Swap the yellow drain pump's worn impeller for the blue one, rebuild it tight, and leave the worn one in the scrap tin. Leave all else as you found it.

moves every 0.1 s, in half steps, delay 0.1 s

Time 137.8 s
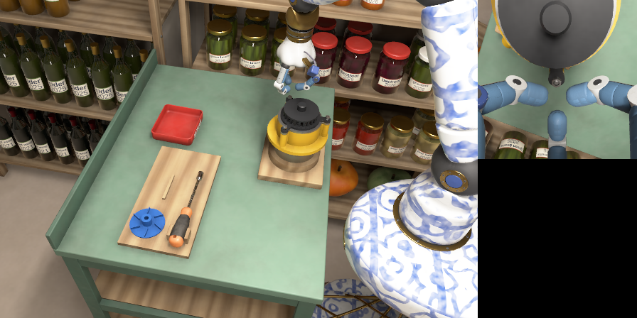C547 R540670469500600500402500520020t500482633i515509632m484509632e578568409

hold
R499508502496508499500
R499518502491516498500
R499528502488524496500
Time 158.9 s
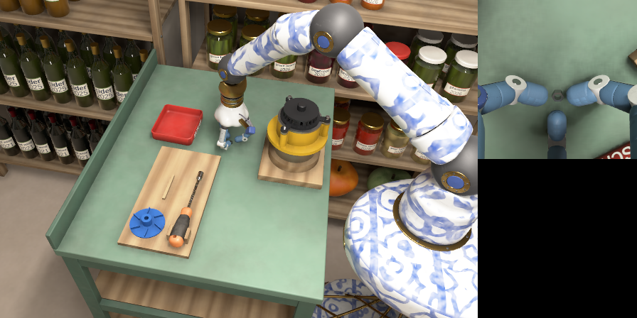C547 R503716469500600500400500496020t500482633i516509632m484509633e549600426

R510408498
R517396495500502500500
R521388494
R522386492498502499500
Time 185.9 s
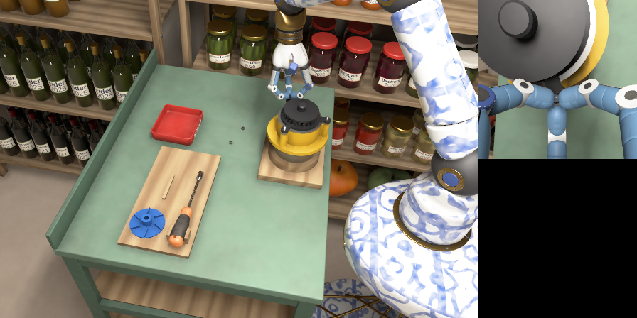C547 R540677469508597475416520550006t500488632i509505633m491505633e571578423

hold
hold
R500500500499486504500
R500500500497448513500
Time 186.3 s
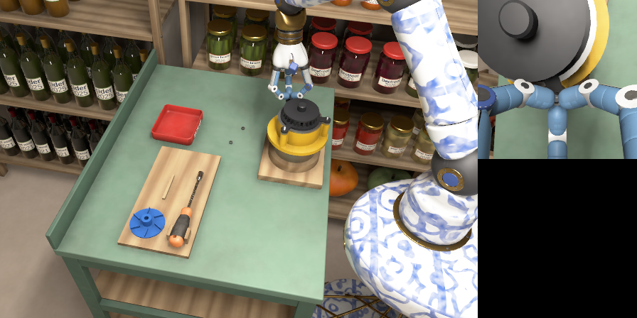C547 R540677469508597475415520549006t500489633i509505633m491505633e571578423

R500500500494418521500
R500500500491406524500
R500500500494418521500
R500500500496454512500
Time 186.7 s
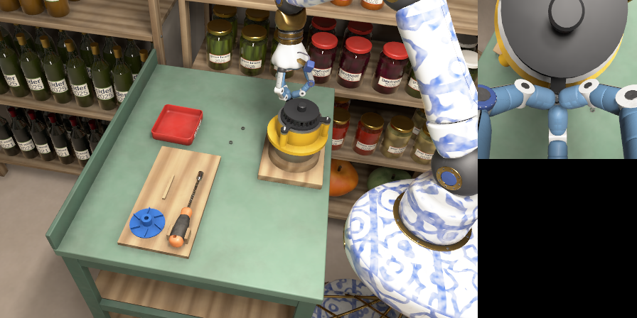C547 R540677469508597475400507494005t500489632i509505633m491506632e574578425

Ri491496493
R500502500500498500500
hold
hold
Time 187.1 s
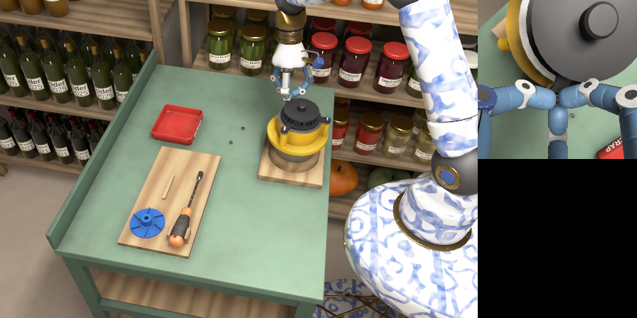C547 R540677469508597476402504481005t500489632i509505633m492505632e575578425

Rt500503498i494498496m503497497
Rt500501500i499500500m501499500
Rt500499500i501500500m499500500
Rt500498500i502501500m498501500
Rt500497500
R500500500t500496500i503502500m497502500
Ri504503500m497502500
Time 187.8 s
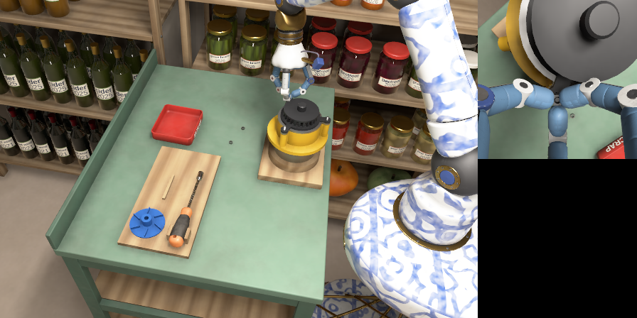C547 R540677470508597475402504481009t500487632i511505633m490506632e575578425

Ri504503500
Ri504502501
hold
R500500500501514496500i503501501
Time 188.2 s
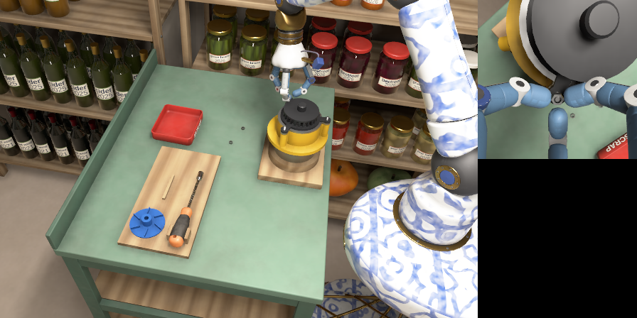C547 R540677470508597475402504481014t500485632i514508633m488508632e575578425

R500500500504552488500
R498500499508582481500i501500501
R498500499509594476500i499500500
R500500500506582479500m499500501
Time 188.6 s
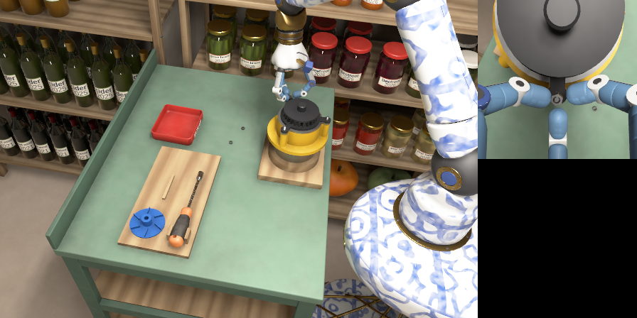C547 R540677469508597476406516532016t500485632i516508634m488508632e572578423

R502500501503546490500t500499501i498500499
hold
hold
hold
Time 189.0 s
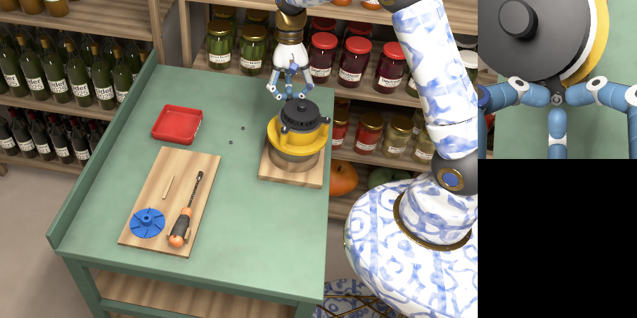C547 R540677470508597476416520550016t500484633i514508633m487508633e571578423

Rt500504500i496497500m504498500
Rt500505500m504497500
Rt500505500i495497500m504497500
Rt500505500i495497500m504497500
Rt500499500i495497500m505497500
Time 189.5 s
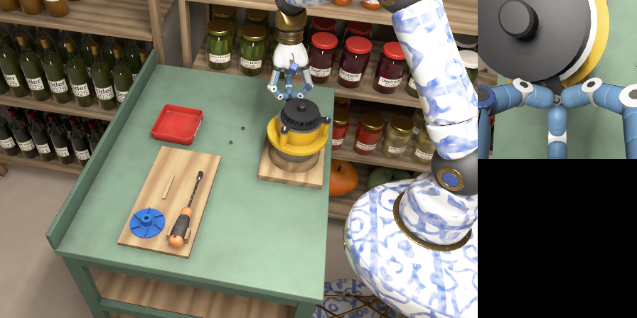C547 R540677470508597476415519550007t500488633i510506633m490505633e571578423

Rt500501499i498499499m501499499
Rt500503497i496498496m504498496
Rt500505497i495498495m505498495
hold
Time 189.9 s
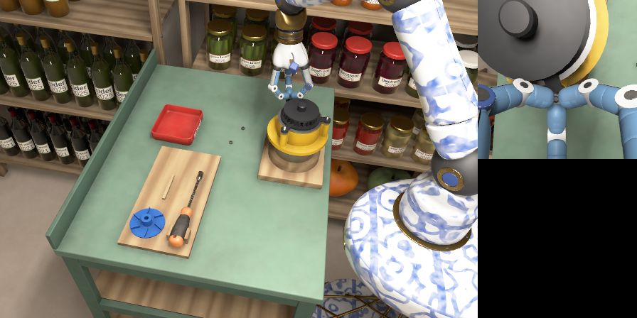C547 R540677470508597476415519550006t500488633i509505633m491505633e571578423

Ri494497495m506497495
R500500500499486502500t500505497i493496495m507496495
R500500500496450512500i492496494m508496494
R500500500494418521500
R500500500493406525500
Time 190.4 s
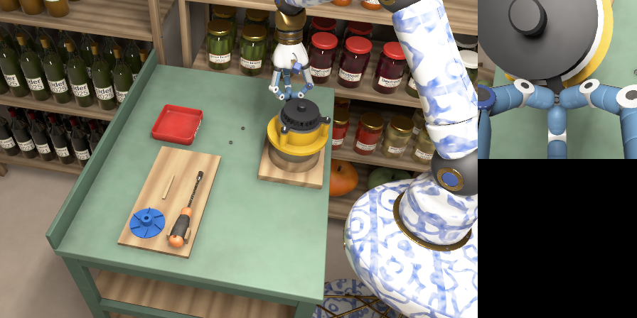C547 R540677470508597475405515528005t500489632i509505633m492505632e573578424

R500500500494418521500
R500502500497454510500t500505497m505495496
hold
hold
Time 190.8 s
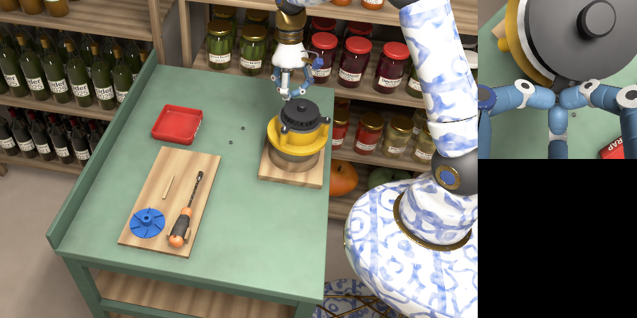C547 R540677470508597476402504481005t500489632i509505633m492505632e575578425

R500500500
R500496500
hold
R500496500
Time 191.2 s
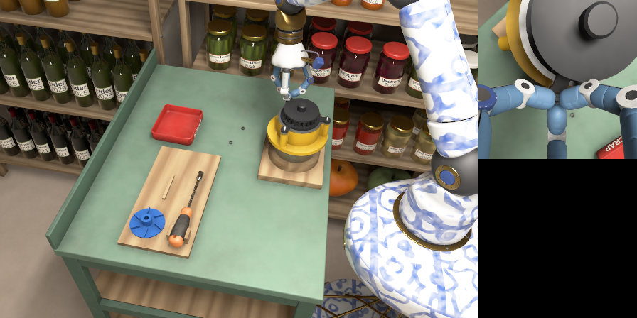C547 R540676469509597476402504481005t500489632i509505633m492504632e575578425

hold
hold
R500498500i493495494m506497496
hold
R500494500
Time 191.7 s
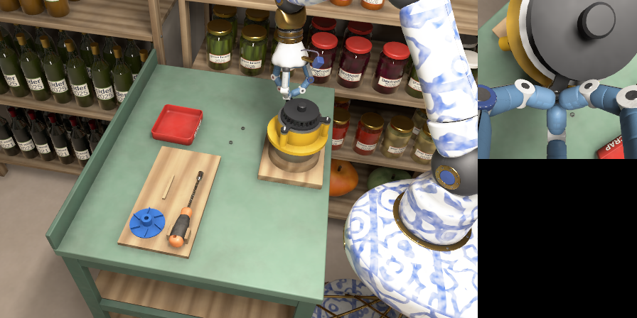C547 R540676469509597476402504482005t500489632i509505633m492504632e575577425

R500492500
R500494500
hold
hold
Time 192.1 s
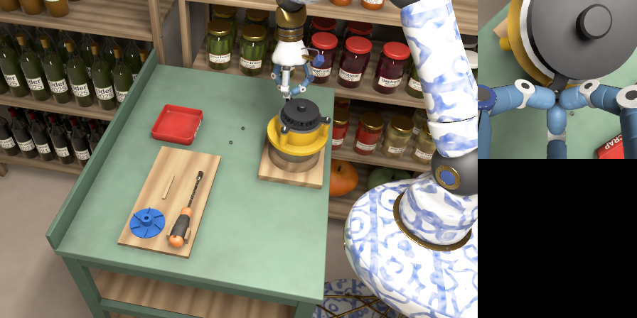C547 R540675469509597476402504482005t500489632i509505633m492504632e575577425

R499484502
R497466507502500501500
R484448526507500503500
R471444549513500506500
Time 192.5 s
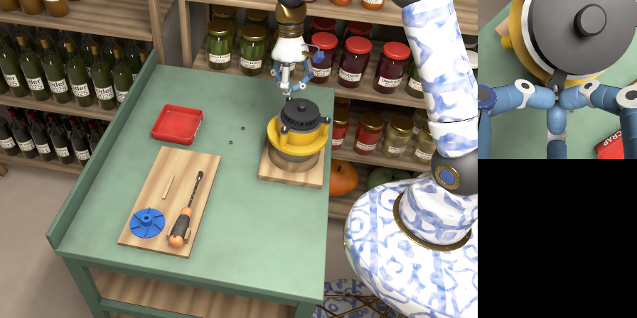C547 R539670471508597477402504482005t500489632i509505633m492504632e576576424

R460468568519500505500
R454502579522500508500i493494494m506498496
R457548568519500508500
R468584552516500505500
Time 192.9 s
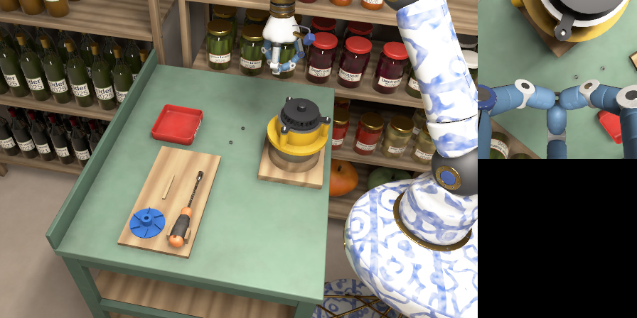C547 R530666486503599490402501482005t500489632i509505633m492504632e572582428

R481608533510500503500
R488616521507500503500
R490620515506500502500
R491620514506500502500
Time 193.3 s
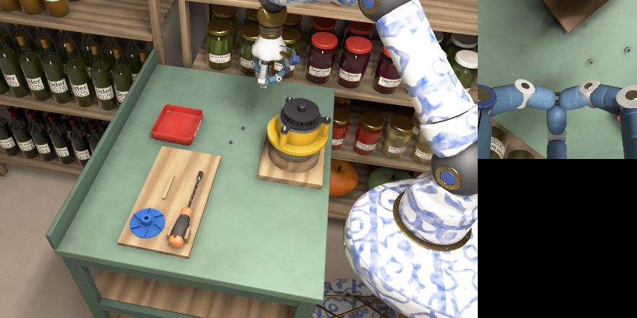C547 R526688492501600496402500482005t500489632i509505633m492504632e566592435

R493612512506500502500
R495598509
R498580506
R497562503
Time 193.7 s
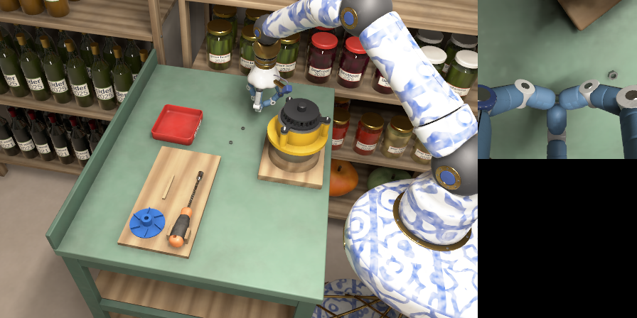C547 R525711495501600499402500482005t500489632i509505633m492504632e562603441

R499542502i494493494
R500526500502500501500t500504498i496494495m504500498
R500512500
Ri495496496m504499498
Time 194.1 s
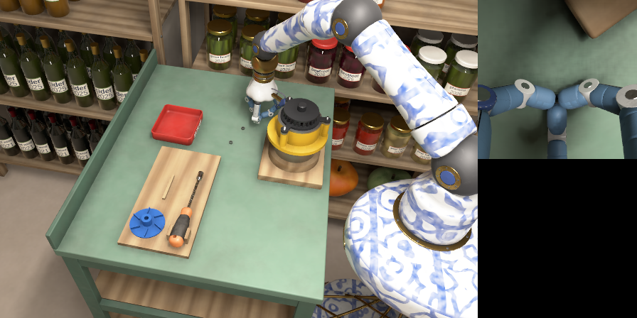C547 R524719495500600499402500482005t500489632i510504632m492505632e561607442

Ri494496495m504497497
Rt500504497i493496495m505496496
Rt500503498i494497496m504497497
Rt500501499i498499499m501499499
Rt500499500i501500500m500501500
Ri501501500m499501500
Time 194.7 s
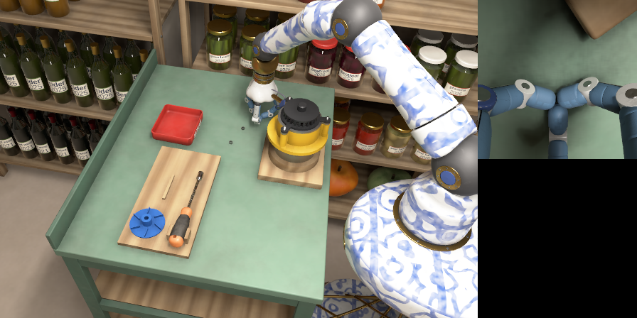C547 R524719495500600500402500482005t500489632i510503632m492505632e561606442

Rt500498500i502501500m498501500
Rt500497500i503502500m497502500
Rt500494500i505504500m494503500
Rm494503500
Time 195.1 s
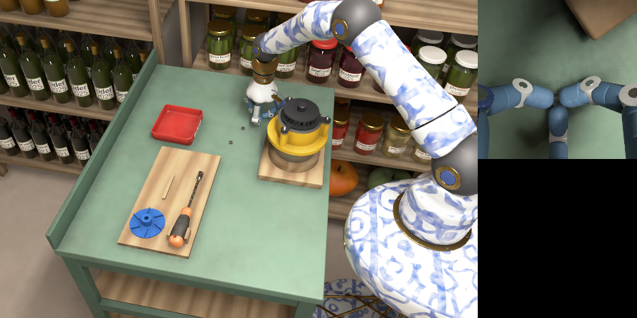C547 R524719495500600500402500482012t500486632i513505632m489507632e561607442

Ri503504500
Ri501502501
R500498500
R500490500
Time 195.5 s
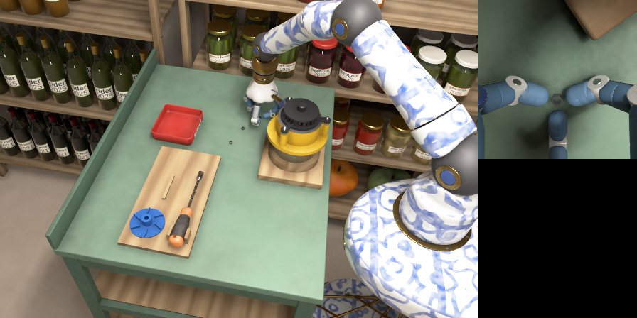C547 R524719495500600500402500482020t500482632i516508633m485509632e561607442

R500480500i500501500
R501470498
R500468500
R500478500
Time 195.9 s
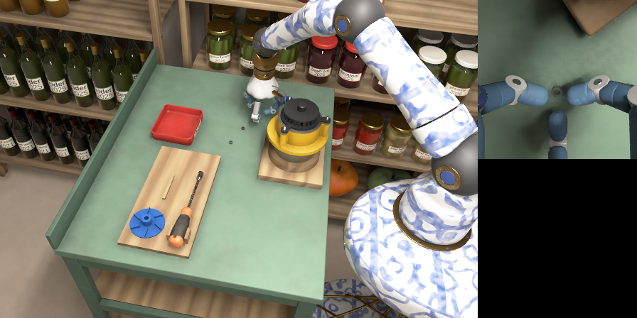C547 R524713495500600500402500482020t500482632i516509633m485509632e562603441

R500494500
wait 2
Rt500500501m499500501
Rt500492507i506504506m493503507
Rt500476514i523513515m476513515
Rt500456516i540523516m460523516
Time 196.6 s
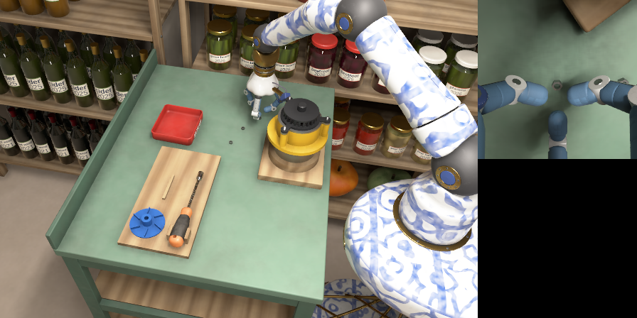C547 R524713495500600500402500482027t500478636i518511636m481511636e562603441

Rt500450509i547527508m453527508
Rt500461501i536521500m465521500
Rt500477496m481511496
Rt500490497
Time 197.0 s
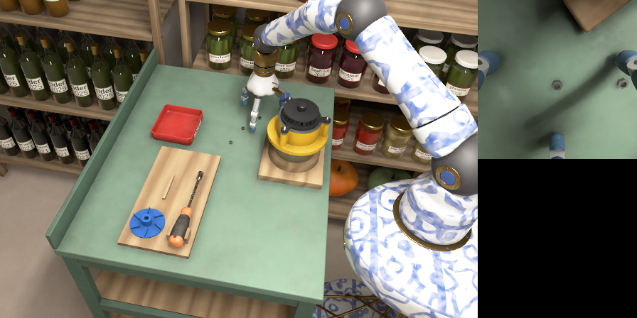C547 R524713495500600500402500482137t500425649i567539648m433539648e562603441

Ri502501499
hold
hold
R501478498t500505500i498499500m503498500
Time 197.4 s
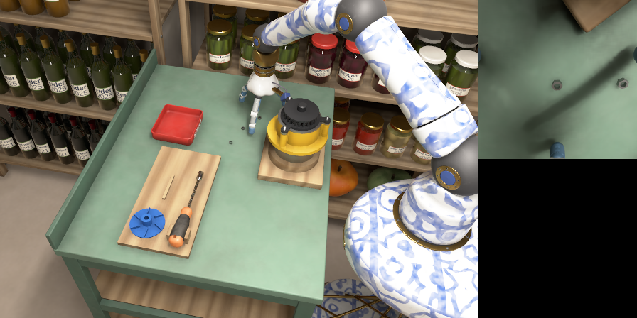C547 R524713495500600500402500482142t500418646i571541647m429541646e562603441

R503454497500498500500t500506500i496498500m505497500
R505422491501496498500
R507400485500494500500t500504500i497498500m504498500
R508386481500492500500t500503500i497498499m504498500
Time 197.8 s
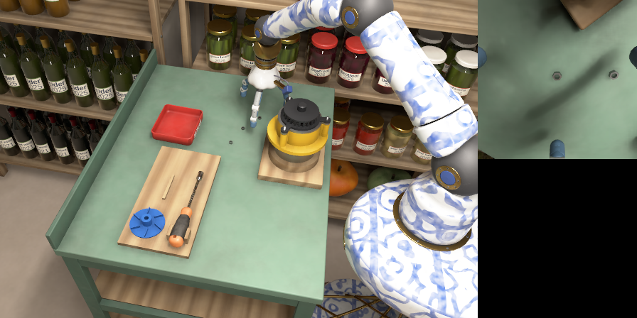C547 R525701494500600500402500480137t500424647i567539647m434538647e565593436

R511384480500490500500i497498500
R509384479498490499500i499499500m501500500
R512386476498490499500t500502501i496497501m505497501
R518394465498484499500t500501500i499499500m499500500
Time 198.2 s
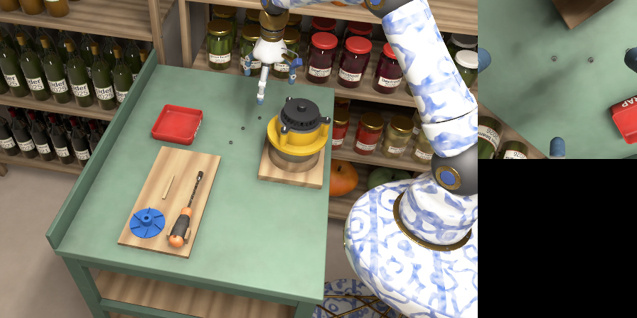C547 R527676490500600500404500474130t500427647i564537647m438536647e572581427

R525408451498478499500i497499501m503498501
R534440432498468499500t500505501i493496501m506496501
R541472415498462499500t500500499i500500499m499501499
R547492407498458499500t500499500i502501499m497502499
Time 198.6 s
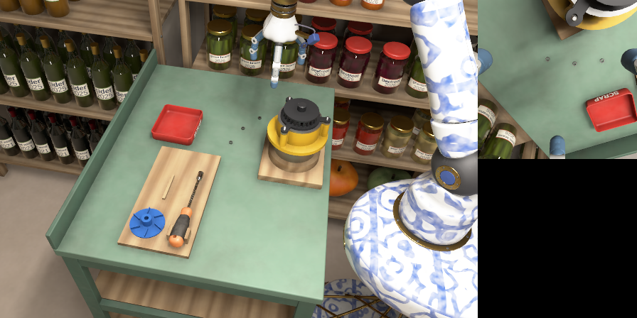C547 R533660478500600500410500456120t500430647i559534648m442533648e581569415

R547498407498458499500
R542500416498460499500t500499500
R534500427498466499500
R524502448498476499500
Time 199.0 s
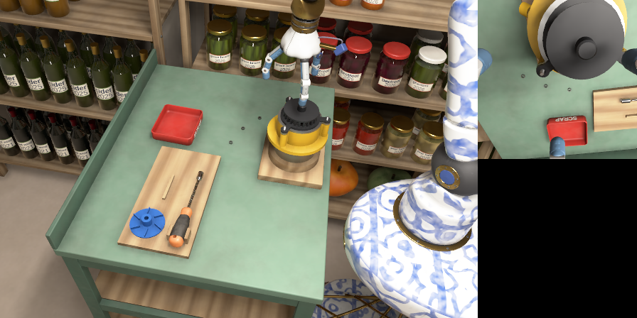C547 R542660460499600500427500432128t500428647i562536647m438536647e591562402

R516502467498486499500
R507500485498492499500
hold
hold
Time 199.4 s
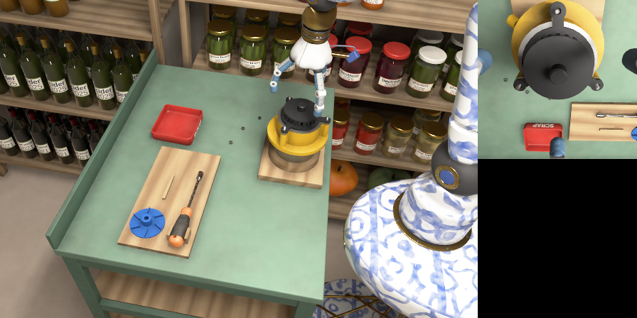C547 R545660453500600500434500425128t500428647i562536647m438536647e593560398

hold
R502516501
R502534501
R500556500
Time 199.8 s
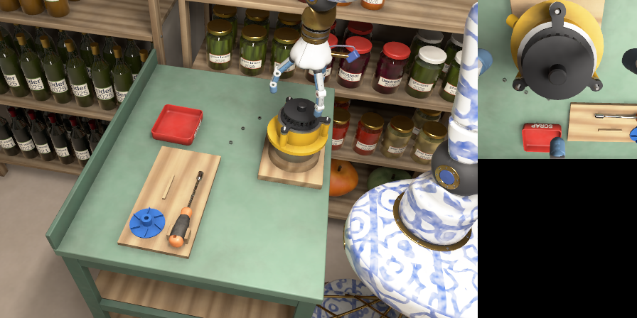C547 R545662454500600500434500425128t500428647i562536647m438536647e592561400

R500568500
R500570500500502500500
R500564500
R498546499
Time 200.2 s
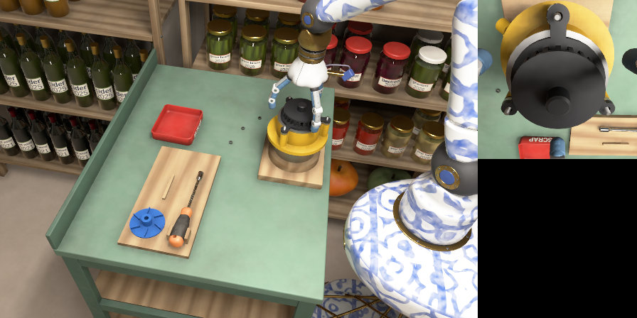C547 R545676454500600499433500425128t500428647i562536647m438536647e587564406

R500528500
R501512498
hold
hold
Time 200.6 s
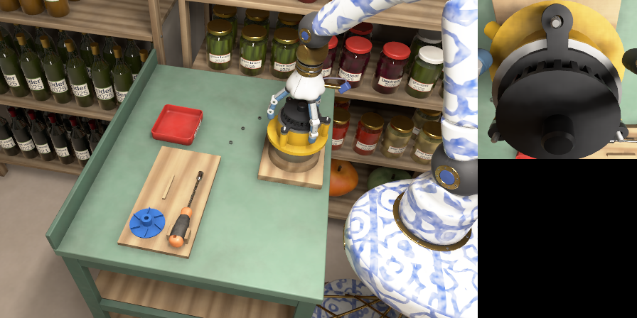C547 R545681453500600499433500426128t500428647i562536647m438536647e586565408

hold
Rt500504500i498499500m502499500
Rt500510500i493496500m507496500
Rt500513500i490494500m510494500
Ri490494500m510494500
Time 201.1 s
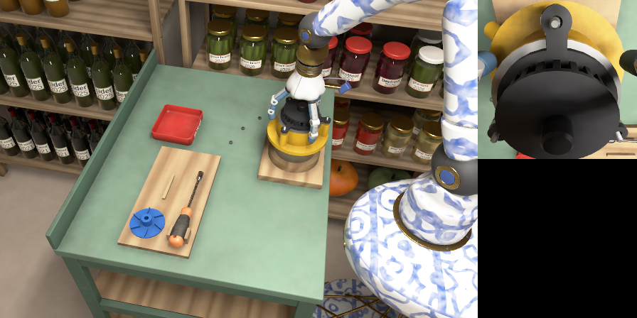C547 R545681453500600500433500426113t500437647i557533647m444533647e586565408

Rt500501500i490494500m510494500
Rt500499501i494497501m507496501
R500500500t500514501i477487499m524486499
Rt500530499i461478493m540477493
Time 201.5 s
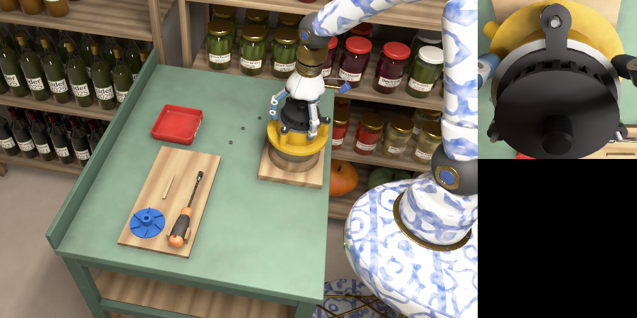C547 R545681453500600500433500426107t500437647i552530647m447530647e586565408

Rt500535497i456475489m545474489
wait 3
Rm544473489
hold
hold
R499494502
R500488500m543472489
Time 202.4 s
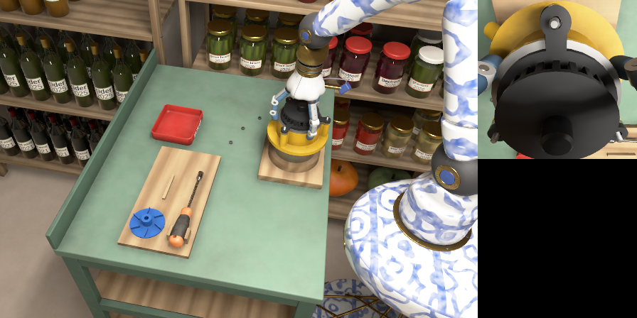C547 R545681453500600500433500426104t500439647i551529647m448530647e586565408

R500478500
R500464500
R500456500
R500446500
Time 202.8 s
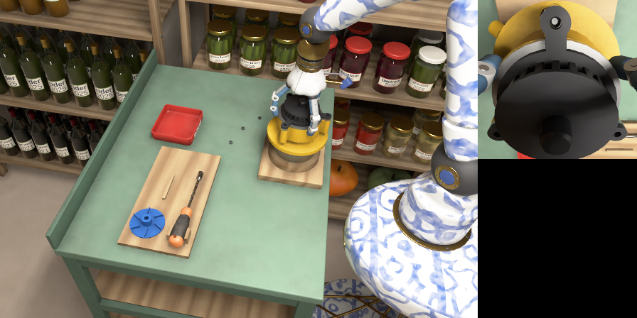C547 R545676453500600500433500426104t500438647i550529647m448530647e588563405

R500444500
R500446500
R500450500t500533496i459475489m543471488
R500450500
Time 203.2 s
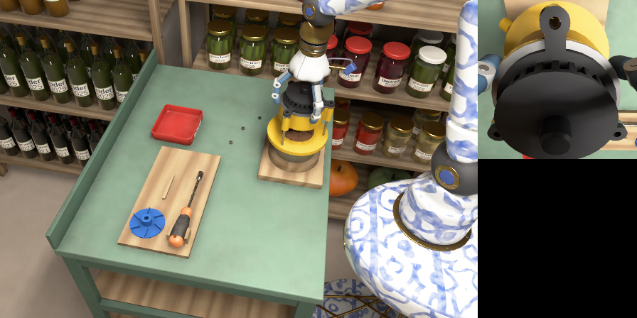C547 R545665453500600500433500426104t500438647i550528647m448530647e591561401

R500456497
R495458491
R482458465
R470460439
